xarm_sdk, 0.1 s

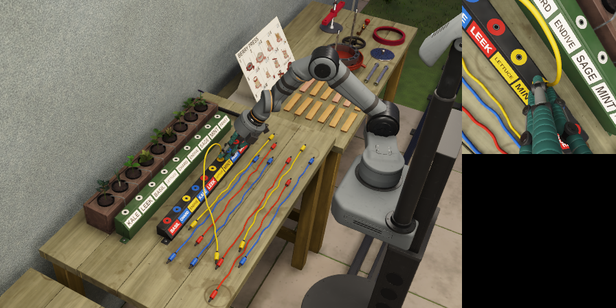R 617 31 66, 46 24 -85, 86 11 50, 16. Base. Camera -121 1398 1417, 35 -67 -66, -87 -49 3
arm.set_servo_cartesian([616.8, 30.9, 66.1, 149.9, -8.9, 102.4])
arm.set_gripper_position(108)
base.move(0.0, 0.0, 0.0)

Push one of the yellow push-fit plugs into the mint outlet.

arm.set_servo_cartesian([615.8, 31.8, 66.6, 150.0, -9.5, 102.6])
arm.set_gripper_position(43)
base.move(0.0, -0.1, 0.0)
